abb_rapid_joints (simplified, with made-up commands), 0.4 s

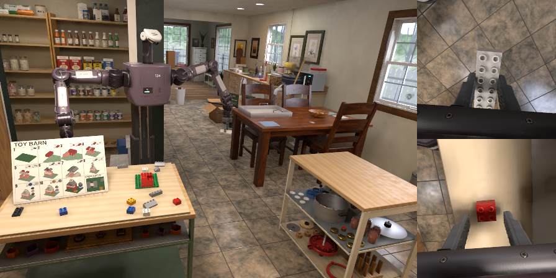R joints 67 100 -112 98 -45 -1 11, 240 -545 57, -1 1 -100, 97 -24 -1, 50. L joints 29 110 -106 86 -14 22 114, 68 672 82, 0 0 -100, -58 82 0, 30. Torso joints 887. Base. Camera 1887 -662 789, -79 51 -33, 52 85 5
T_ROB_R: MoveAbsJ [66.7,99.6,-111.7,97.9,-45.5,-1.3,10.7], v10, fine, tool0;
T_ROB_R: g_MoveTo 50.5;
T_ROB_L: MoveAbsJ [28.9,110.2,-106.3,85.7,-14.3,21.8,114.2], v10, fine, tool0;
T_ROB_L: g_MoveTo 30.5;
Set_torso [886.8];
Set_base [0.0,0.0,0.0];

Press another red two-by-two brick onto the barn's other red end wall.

T_ROB_R: MoveAbsJ [66.6,99.6,-111.8,98.1,-45.1,-1.7,10.9], v10, fine, tool0;
T_ROB_L: g_MoveTo 0.0;
Set_base [-0.1,0.0,0.0];
